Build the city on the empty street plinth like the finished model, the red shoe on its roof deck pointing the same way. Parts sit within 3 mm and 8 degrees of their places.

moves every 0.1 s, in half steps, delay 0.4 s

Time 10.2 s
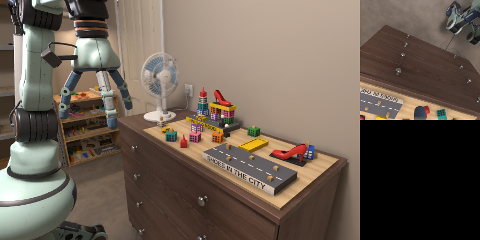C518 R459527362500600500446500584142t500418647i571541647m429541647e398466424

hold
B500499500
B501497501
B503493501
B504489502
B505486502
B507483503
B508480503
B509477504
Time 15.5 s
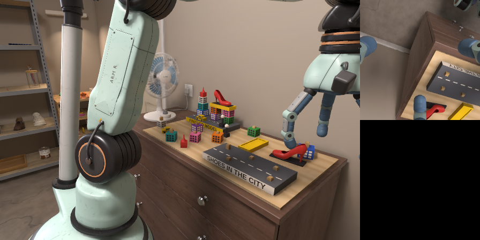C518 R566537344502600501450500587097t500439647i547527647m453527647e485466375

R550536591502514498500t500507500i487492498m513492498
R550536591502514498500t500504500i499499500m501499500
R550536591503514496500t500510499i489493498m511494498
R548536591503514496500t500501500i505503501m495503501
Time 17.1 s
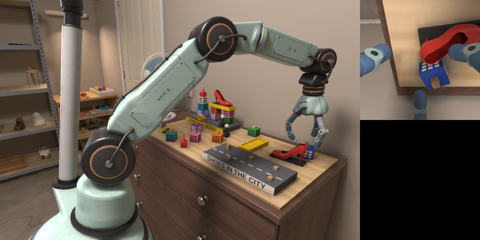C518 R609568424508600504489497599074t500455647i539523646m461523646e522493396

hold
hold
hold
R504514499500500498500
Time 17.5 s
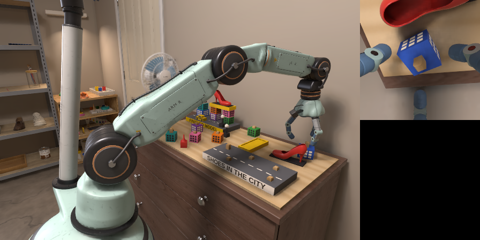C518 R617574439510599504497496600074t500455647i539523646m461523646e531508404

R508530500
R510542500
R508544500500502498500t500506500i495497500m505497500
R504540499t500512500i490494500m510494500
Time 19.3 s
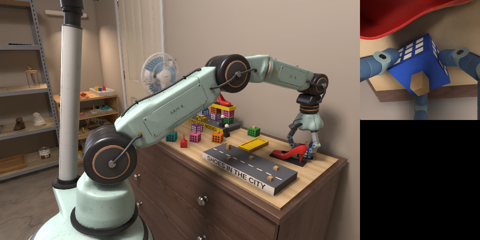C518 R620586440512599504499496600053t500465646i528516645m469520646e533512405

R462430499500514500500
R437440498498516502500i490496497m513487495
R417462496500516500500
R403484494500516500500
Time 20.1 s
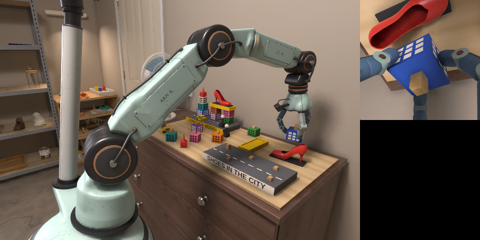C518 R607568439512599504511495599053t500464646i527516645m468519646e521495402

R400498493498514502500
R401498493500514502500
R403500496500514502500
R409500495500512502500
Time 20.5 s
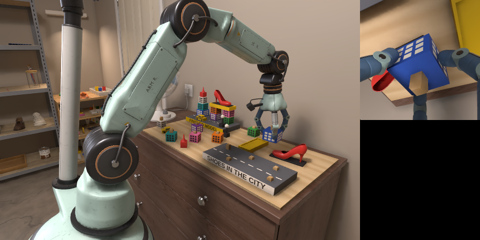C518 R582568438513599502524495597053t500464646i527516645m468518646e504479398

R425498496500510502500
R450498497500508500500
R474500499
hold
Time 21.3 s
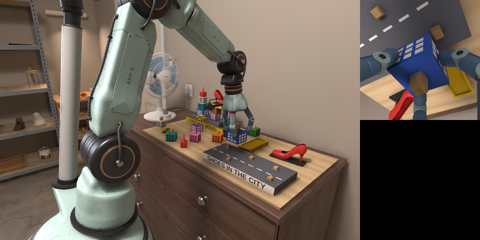C518 R551568436513599500538495592053t500464646i527516645m468518646e481467389

R485506513500498500500
R473516525498496502500i492495497m513487494
R473522525498496502500
R480522519
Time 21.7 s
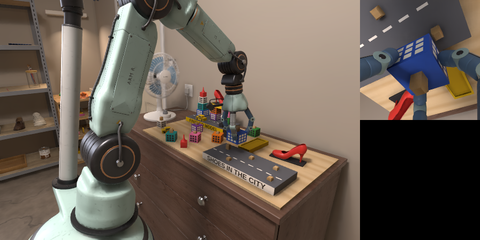C518 R551568436512599500538496592053t500464646i527516645m468518646e481467390

R490518510500498500500
R497516504
R500516500
R500518500
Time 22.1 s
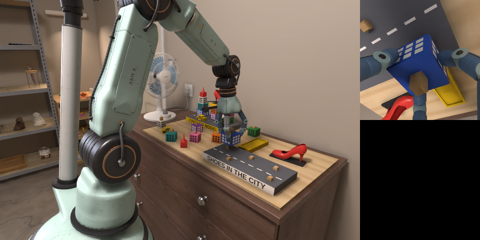C518 R547571440512599499536497593053t500464646i527516645m468518646e482468391

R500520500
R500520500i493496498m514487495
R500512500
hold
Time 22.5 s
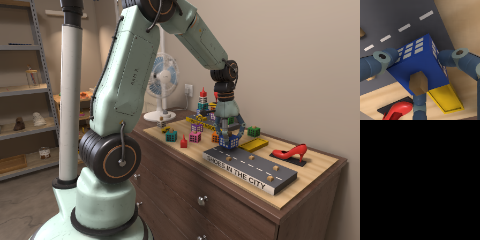C518 R546576441512599499536497593053t500464646i527516645m468518646e483468393

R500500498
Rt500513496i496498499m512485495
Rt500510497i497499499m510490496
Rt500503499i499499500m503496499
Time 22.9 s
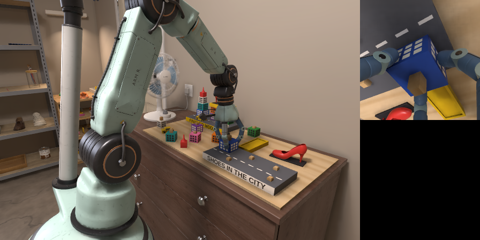C518 R545579442512599499536497593051t500464646i526515645m470519646e484469394

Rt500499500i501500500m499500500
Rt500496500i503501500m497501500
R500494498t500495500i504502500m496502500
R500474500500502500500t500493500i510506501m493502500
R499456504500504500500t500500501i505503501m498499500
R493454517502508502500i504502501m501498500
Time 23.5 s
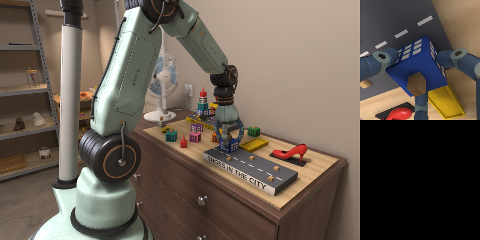C518 R545579441512599499536497593052t500464646i526515645m469520646e484469394

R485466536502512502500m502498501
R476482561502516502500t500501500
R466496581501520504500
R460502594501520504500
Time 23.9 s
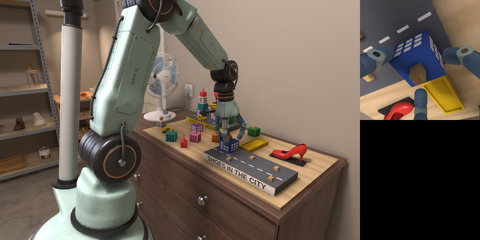C518 R546574442512599499537497593066t500458646i533519646m464522646e483468392

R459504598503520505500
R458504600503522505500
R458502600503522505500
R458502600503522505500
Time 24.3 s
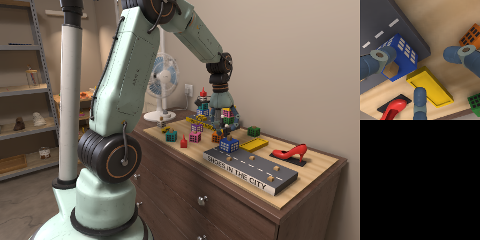C518 R540569454509600498548497588063t500461647i534519646m465520647e483469396

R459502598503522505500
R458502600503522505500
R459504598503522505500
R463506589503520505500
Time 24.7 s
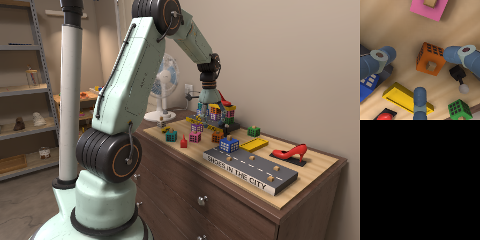C518 R531570476506600498562498579063t500461647i534519646m466520647e486475408

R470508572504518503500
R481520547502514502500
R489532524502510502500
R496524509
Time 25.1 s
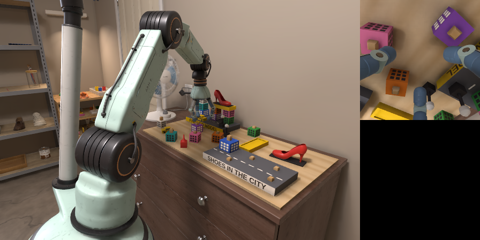C518 R522570497502600499574499567063t500461647i534519646m466520647e487483422

hold
hold
hold
R508512500
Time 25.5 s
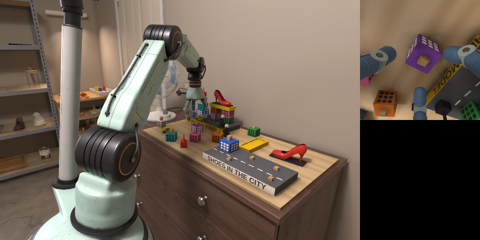C518 R517574508500600499581500558063t500461647i534519646m466520647e487490430

R515526499
R515538499
R511540498t500507500i495498501m505497500
R504536499t500513500i490495501m511494500
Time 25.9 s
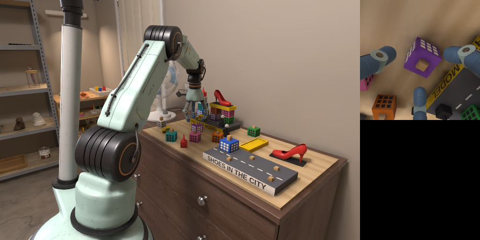C518 R517575509500600500581500558063t500461647i534519646m466520647e488490430

R500526500t500513500i490494500m511494500
R500514500t500502499i495497499m505497499
Rt500502498i494497497m505497497
R500502500t500507496i488494495m511494495
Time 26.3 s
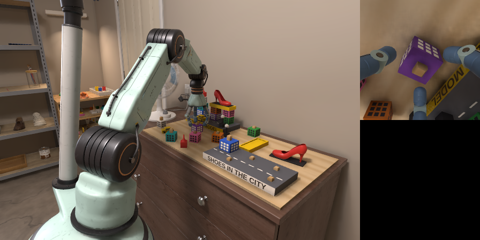C518 R519582509500600500581500558062t500461647i534519646m466520647e489493432

Rt500513495i483492493m517492493
Rt500511496i484492494
hold
hold
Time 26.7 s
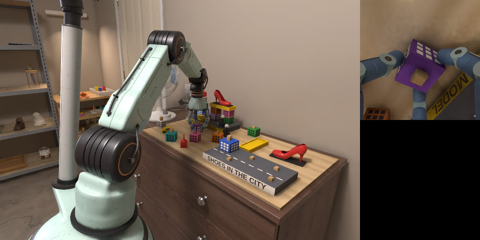C518 R519586508500600500581500558045t500471646i527515647m473515647e490494433

R500486500
R500472498
R506452491
R513440476
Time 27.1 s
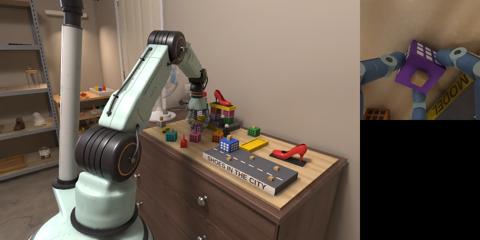C518 R519586508500600500581500558042t500473645i526514646m474514646e490493433

R526448450
R540464428
R547474415500498500500
R548478409
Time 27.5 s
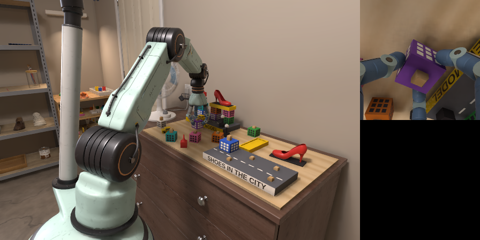C518 R520579507500600500581500558042t500473645i526514646m474514646e489491431

R548478409
R550478410
R550478410
R550478410498498500500i483493494m516493494
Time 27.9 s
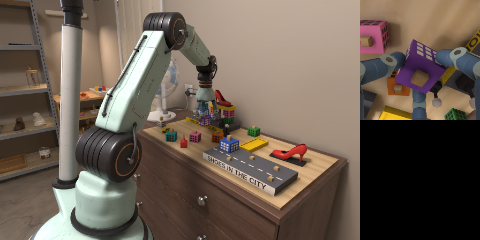C518 R529571491500600501581500559042t500473645i526514646m474514646e490483420

R550478410
R547480411
R548480409
R548478409498498500500
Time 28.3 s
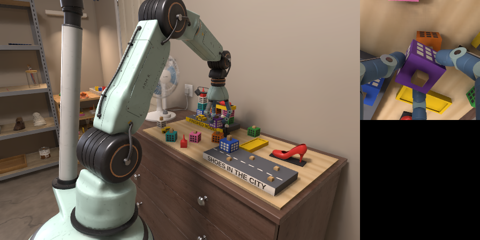C518 R540566471500600501581500559042t500473645i526514646m474514646e490476407

R550478410
R549482412
R547488411498498500500
R545502415
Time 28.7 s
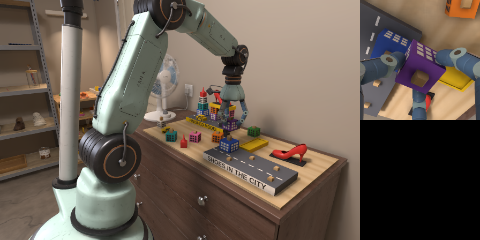C518 R551562451500600500580500560042t500473645i526514646m473514646e489472398

R537528434
R527552454t500509497i483493494m517494494
R513558474
R504550491
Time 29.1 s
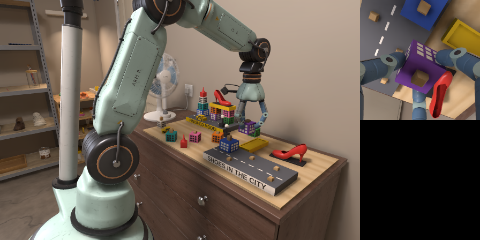C518 R561559431500600500579500561042t500473645i526514646m473514646e489470392

R500530498500498500500
hold
hold
hold
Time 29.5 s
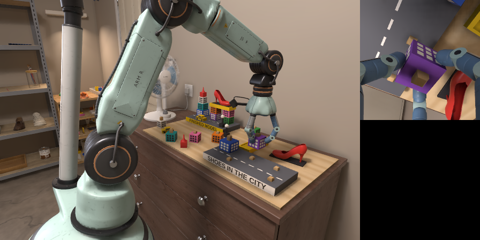C518 R566568423500600500579500561042t500473645i526514646m474515646e493472391

hold
R489508494500502498500
R478516488
R480520488
R489520492
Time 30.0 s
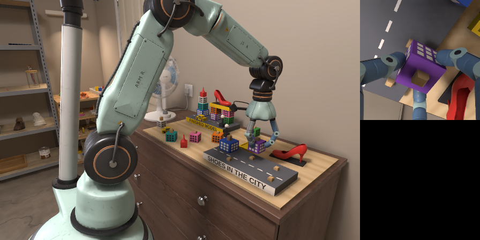C518 R566572422500600500579500562042t500473645i526514646m474515646e494472392

R496518497
R500514500i482494493
R500514500
R500514500
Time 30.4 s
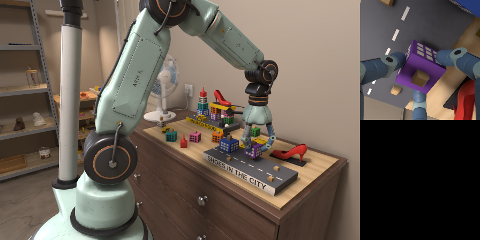C518 R563575421501600500579499561042t500473645i526514646m474515646e492471391

R500510500
hold
hold
Rt500504499i491497497m509497497
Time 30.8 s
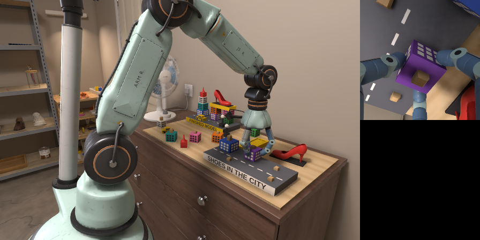C518 R562579420501600500579500561042t500474645i526515646m474515646e493472391

Rt500499500i499500500m501500500
R500500500t500498500i502501500m498501500
R500496500t500496500i503502500m497502500
R500476500t500493500i505503500m495503500
R502458502t500496500i502501500m498501500
R503456515502500498500t500493501i504503500m496503500
R510464532503498496500t500494501
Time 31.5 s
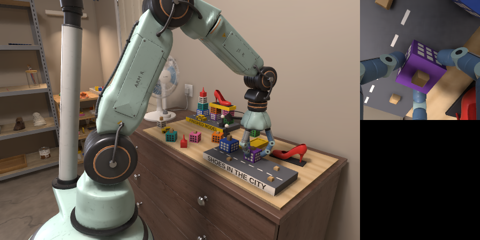C518 R562579420501600500579499561045t500472645i528515646m472515646e494472391

R519482559503496496500
R525500582502496498500
R529510595502496498500
R530510599503496496500
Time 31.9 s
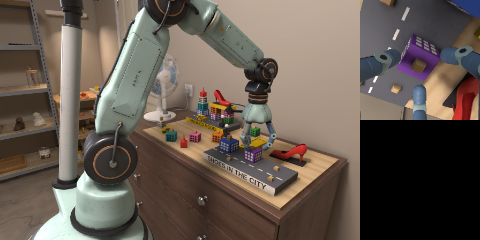C518 R563572422501600501579499561055t500466646i531518646m469518646e491471390

R528510599505496495500
R530510599505496495500
R530508599505496495500
R530510601505496495500
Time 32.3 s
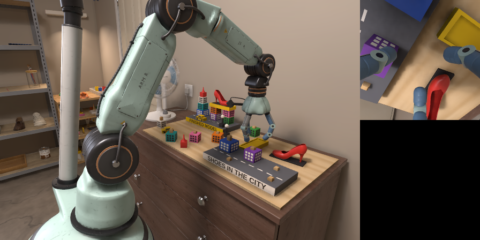C518 R567570435503600502578497563062t500461646i534519646m466520646e497475396

R529510601505496495500
R529510601505496497500
R530510597505496497500
R529508591505496495500
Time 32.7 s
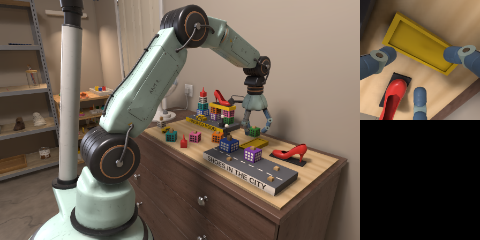C518 R574572460506600505575493566062t500461646i534520646m466520646e505484407

R523506574
R516504554503498496500
R509502528
hold
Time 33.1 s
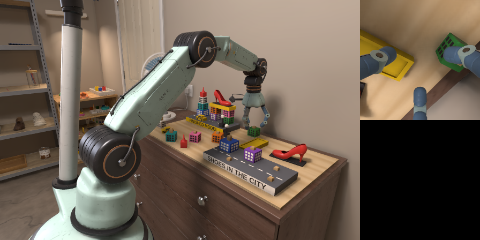C518 R581574482508599507573489567062t500461646i534520646m466520646e512498420

R500500500
hold
R502502500
R507512497502504500500
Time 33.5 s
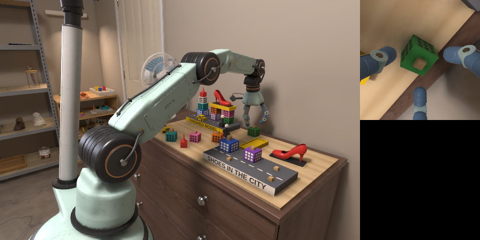C518 R584575494510599509572487568062t500461646i534520646m466520646e516510427

R511526496502508500500
R513534498502508500500
R509538498t500506500i495497500m504497500
R504536499500502498500t500512500i490494500m510494500
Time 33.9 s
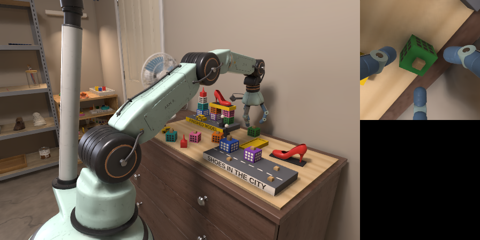C518 R584576494510599509572486568062t500461646i534520646m466520646e516510427

R502528498t500512500i490494500
R500514500t500507500i491495500m510495500
Rt500505500i501501500m499501500
Rt500502499i495498498m505498498
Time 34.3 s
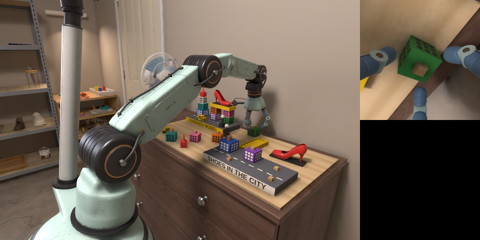C518 R587582494510599510575486565060t500462646i533519646m467519646e518512427

Rt500507497i488494495m511494495
Rt500511495i481490492m518490492
Rm518491493
hold
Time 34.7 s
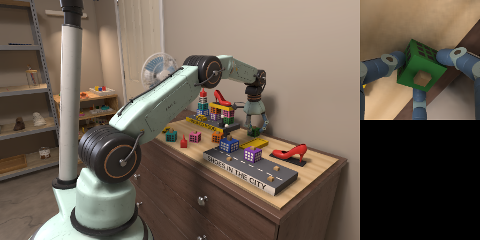C518 R587586493511599510575485564044t500473647i527515647m473515647e518512428

hold
R500486500
R500472498
R499462485
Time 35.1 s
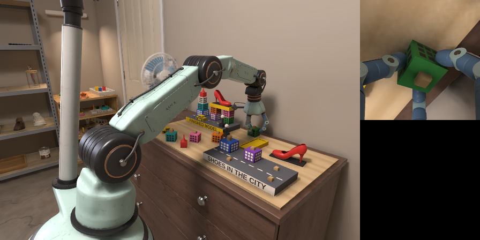C518 R587586493511599510575485564041t500475646i526514646m473514646e518513428

R498458469
R497466440500502500500
R496482414
R495490399i482492493m518493494
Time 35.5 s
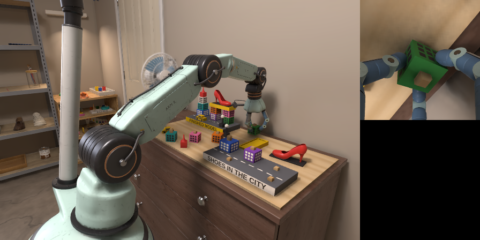C518 R587582493511599510575485564040t500475646i526514646m473514646e518512427

R495490397500500502500
R495490397
R496490395
R496490395498502502500
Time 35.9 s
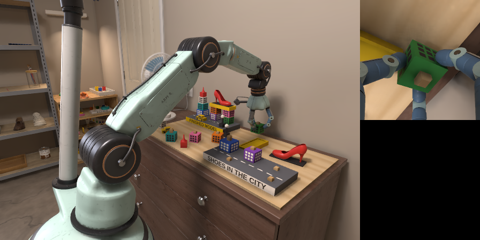C518 R586577481511599510576485564040t500475646i526514646m473514646e514500419

R496490395
R496492395
R495492397i481493493
R495490397500502500500
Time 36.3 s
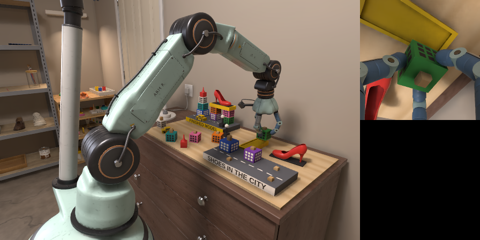C518 R585575458511599510576485564040t500475646i526514646m474514646e509487407

R495490397
R495490397498502500500m519493493
R496492406
R496494424
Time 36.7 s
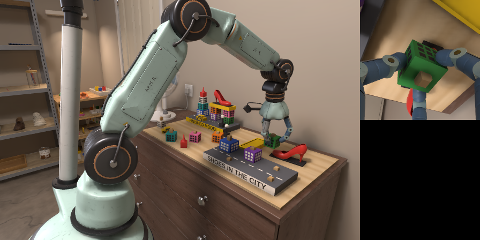C518 R584573435511599510576485563040t500475646i526514646m474514646e504479396

R496494444
R499498471
R500500492
hold
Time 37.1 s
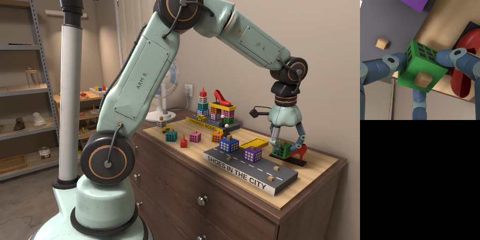C518 R583571411511599510577485562040t500475645i526514646m474514646e500474388

R500498502
Ri481494493m520494493
hold
R491504496
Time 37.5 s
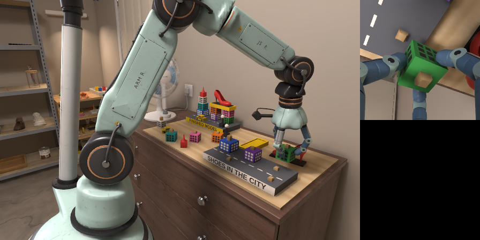C518 R583571405511599509577486562040t500475645i526514646m474514646e498473386

R472514487500502500500
R465520483
R470522486
R481520492498500498500
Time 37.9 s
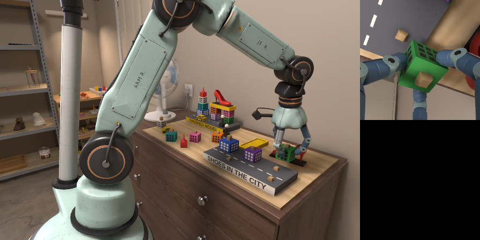C518 R583571406511599509577486562040t500476645i526515646m474515646e498473386

R493518497
R498516500500500500500
R500518500
R500514500
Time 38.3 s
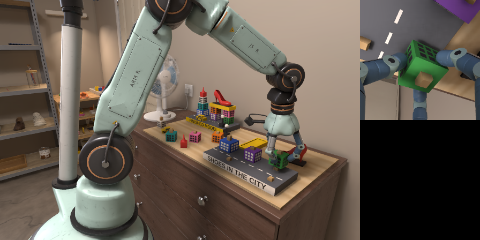C518 R576575403511599509577485562040t500476645i526515646m474515646e495471386

Rt500508497m520494492
hold
R500502500
hold
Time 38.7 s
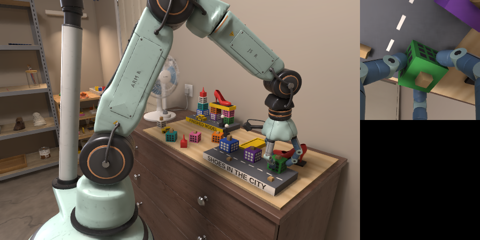C518 R576579402512599509577485562040t500476645i526515646m474515646e495472386

Rt500504499i490497497m510497497
R500500500t500499500i499500500m500500501
Rt500498500i502501500m498501500
Rt500496500i503502500m497502500
R500488500t500490500i506504500m494504499
R500466500t500491501i506504500m494504500
R495444505500498500500t500493501i503502500m498502500
R487432514498492502500
R473438534498488502500t500504500i496498500m504498500
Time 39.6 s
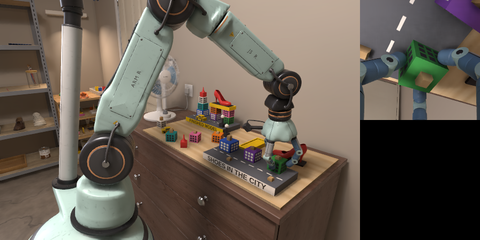C518 R576579402512599509577485562046t500473646i528516646m471516647e496472386

R455460555498486502500m504497500
R440484568495486503500i496498500m504497500
R432498577495486503500t500501500i499500500m500499500
R430506578498486502500t500504499i495497499m505497499
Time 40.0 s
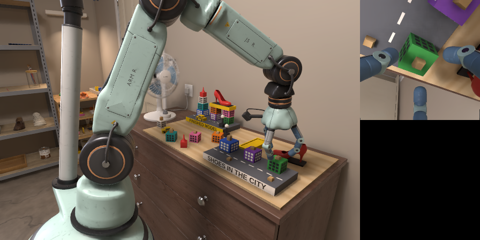C518 R574569404511599508576486564059t500464647i533519646m467519646e490469385

R430506578500488502500t500501500i498498500m502499500
R430506578499488504500t500504499i494496499m506497499
R432506581497488504500t500499501i500500501m500500501
R432506581498488502500
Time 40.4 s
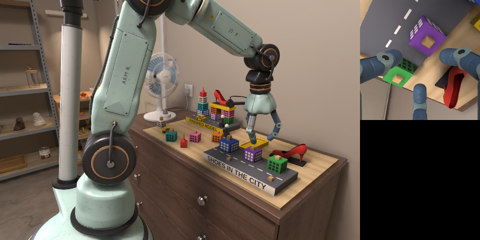C518 R562563418509599506569489572050t500468646i529517646m471517646e482467386

R430506578500486502500
R430506578499486504500t500499500
R430506578499488504500
R432506579500488502500
